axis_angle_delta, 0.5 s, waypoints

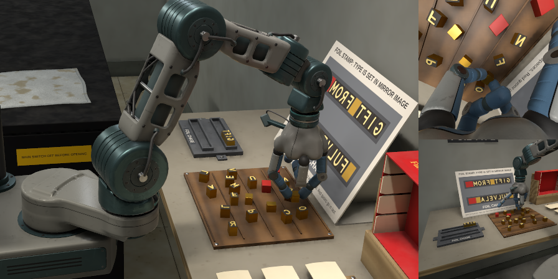R 554 -37 42, 0 0 -100, 97 -24 0, 11, tips 0 -17 157, 125 0 137, 0 14 157, 24 0 98. Base. Camera -18 -1222 758, 27 87 -42, 96 -28 5

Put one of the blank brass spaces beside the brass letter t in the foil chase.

position: -1.0 9.1 1.7; rotation: -0.01 0.01 1.00 23.3; gripper: 0.0; thumb: 0.0 0.5 -0.3; index: 0.2 0.0 -0.2; middle: 0.0 -0.9 -0.5; ring: 0.0 0.0 0.0
